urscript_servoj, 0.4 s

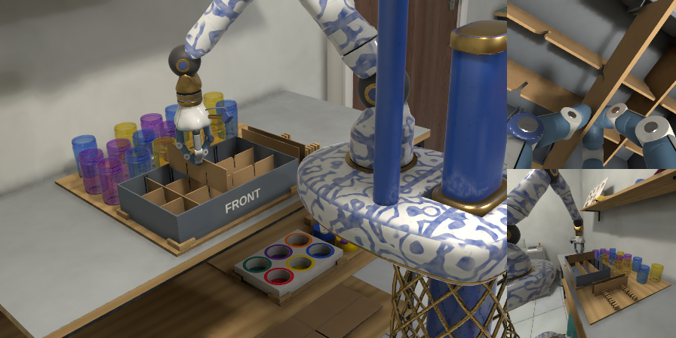R joints -17 33 18 107 -16 44 -46, 444 220 146, 0 -4 -100, 1 100 -4, 0, tips 0 -8 146, 5 5 146, -5 5 145. Torso joints 589. Base. Camera -712 1105 803, 66 -61 -43, -70 -72 -5
servoj([-0.2959, 0.5731, 0.3065, 1.8709, -0.2863, 0.7598, -0.7946])
rq_move(255)
set_thumb([0.000, -0.008, 0.146])
set_index([0.005, 0.005, 0.146])
set_middle([-0.005, 0.005, 0.145])
set_torso([0.589])
set_base([0.000, 0.000, 0.0000])

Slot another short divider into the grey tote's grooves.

servoj([-0.3016, 0.5770, 0.2991, 1.8832, -0.2964, 0.7318, -0.7832])
set_thumb([0.000, -0.002, 0.143])
set_index([-0.002, 0.001, 0.141])
set_middle([0.001, 0.001, 0.141])
set_base([0.000, 0.000, -0.0001])
